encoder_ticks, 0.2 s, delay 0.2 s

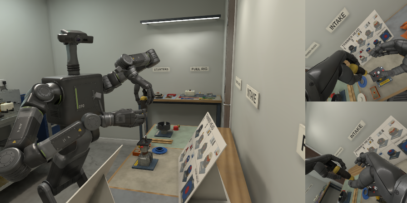R joints 32 44 -40 129 51 -26 96, 394 -5 1182, -7 100 -5, 100 7 0, 61, tips 15 9 125, 21 84 125, 4 85 125, -12 85 121, -27 87 109. L joints 122 30 -95 122 83 -93 102, 386 71 1206, 0 1 -100, -98 -20 0, 28, tips 15 -24 124, 24 -66 125, 6 -69 125, -10 -41 66, -21 -39 60. Torso joints 384. Base. Camera 928 -793 1420, -48 85 -20, 87 49 -3
2411,2551,1589,3521,2633,1748,3141,61,15,9,125,21,84,125,4,85,125,-12,85,121,-27,87,109,3436,2388,965,3440,2993,991,3209,28,15,-24,124,24,-66,125,6,-69,125,-10,-41,66,-21,-39,60,384,0,0,2048

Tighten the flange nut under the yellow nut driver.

2413,2552,1590,3522,2634,1747,3142,61,15,8,124,21,85,125,4,85,125,-12,85,121,-27,87,109,3334,2561,1043,3437,3065,1272,2530,9,19,-59,111,22,-49,119,5,-52,118,-10,-41,61,-20,-40,55,383,0,0,2048
